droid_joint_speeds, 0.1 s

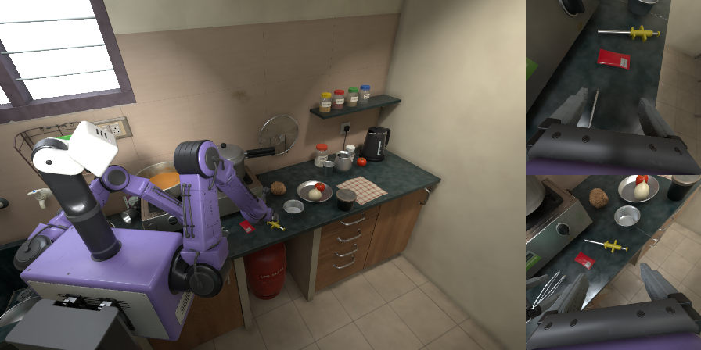R joints 159 -7 -16 137 146 -25 48, 482 -332 226, 64 -7 -76, -12 -99 -1, 92. L joints 112 -9 32 89 7 11 132, 538 -103 77, 41 -52 -75, -75 -66 5, 89. Torso joints 816. Base. Camera -312 -466 974, 82 14 -55, 13 -99 -5

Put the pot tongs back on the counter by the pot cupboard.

[0.01, -0.01, 0.00, 0.01, 0.01, 0.00, 0.00, 0.02, 0.35, -0.24, 0.31, 0.53, 0.08, 0.99, 0.05, 0.00, 0.000, 0.000, 0.000, 0.00]
